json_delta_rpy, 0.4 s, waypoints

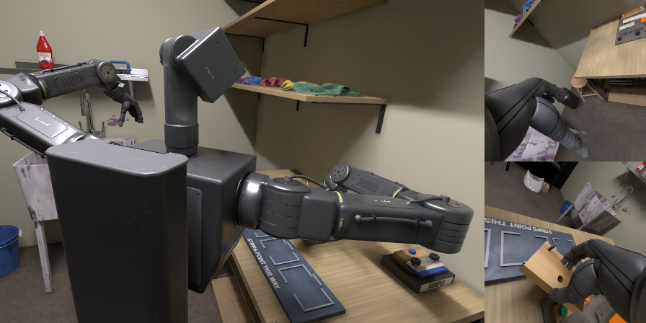R 432 -226 114, 0 -1 -100, 7 100 -1, 41, tips 13 11 104, 20 65 105, 5 65 105, -9 36 47, -18 35 43. L 379 448 375, 0 0 -100, -100 0 0, 81, tips 13 10 103, 18 -89 104, 3 -90 105, -11 -90 102, -24 -88 86. Base. Camera -364 -287 559, 89 34 -31, 37 -93 6

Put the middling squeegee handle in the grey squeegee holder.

{"right": {"position": {"x": -47.9, "y": 46.8, "z": -13.1}, "rotation": {"roll": 0.1, "pitch": 0.2, "yaw": 35.3}, "grip": 0.32, "thumb": {"thumb_x": 1.3, "thumb_y": 19.9, "thumb_z": -3.9}, "index": {"index_x": -0.8, "index_y": -10.0, "index_z": -1.7}, "middle": {"middle_x": 0.2, "middle_y": -9.8, "middle_z": -3.0}, "ring": {"ring_x": 0.6, "ring_y": -1.4, "ring_z": 0.7}, "little": {"little_x": 0.6, "little_y": -0.8, "little_z": 0.6}}, "left": {"position": {"x": -0.5, "y": -0.3, "z": 0.3}, "rotation": {"roll": 0.0, "pitch": -0.1, "yaw": 0.0}}, "base": {"forward": -0.2, "left": -0.1, "turn_left": 0.0}}
